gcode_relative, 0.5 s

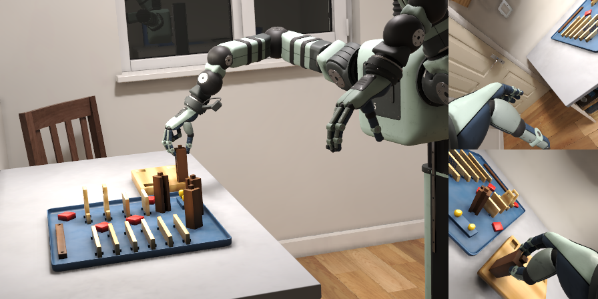R 485 -426 115, 1 2 -100, 98 -18 1, 22, tips 13 21 104, 20 56 106, 5 56 105, -9 36 47. L 437 352 266, 0 0 -100, -100 0 0, 81, tips 13 10 103, 18 -89 104, 3 -89 105, -11 -90 102. Base. Camera 1152 1436 554, -38 -90 -22, -91 41 -7

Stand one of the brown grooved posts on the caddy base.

T1 G91 G1 X0.0 Y0.0 Z-2.1 A0.0 B0.0 C0.0 S7.3
